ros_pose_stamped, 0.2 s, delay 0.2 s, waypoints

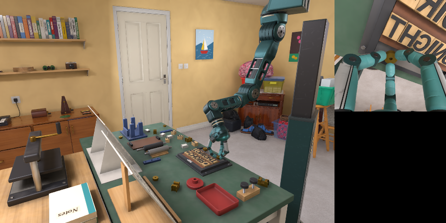R 177 392 37, 0 -1 -100, 91 -41 1, 19, tips 0 -17 151, 16 9 151, -14 8 150. Base. Camera -231 1276 526, 62 -74 -26, -77 -64 -3
pose: {position: {x: 0.1766, y: 0.3925, z: 0.0367}, orientation: {x: 0.839, y: 0.544, z: -0.003, w: 0.005}}
gripper: {position: 0.0186}
thumb: {thumb_x: 0.0000, thumb_y: -0.0173, thumb_z: 0.1508}
index: {index_x: 0.0163, index_y: 0.0094, index_z: 0.1508}
middle: {middle_x: -0.0144, middle_y: 0.0083, middle_z: 0.1505}
base: {forward: 0.0000, left: 0.0000, turn_left: 0.000}

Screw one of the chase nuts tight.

pose: {position: {x: 0.1753, y: 0.3943, z: 0.0357}, orientation: {x: 0.987, y: 0.160, z: -0.002, w: 0.001}}
gripper: {position: 0.0000}
thumb: {thumb_x: 0.0000, thumb_y: -0.0101, thumb_z: 0.1475}
index: {index_x: 0.0062, index_y: 0.0018, index_z: 0.1447}
middle: {middle_x: -0.0065, middle_y: 0.0026, middle_z: 0.1466}
base: {forward: 0.0001, left: 0.0000, turn_left: 0.000}
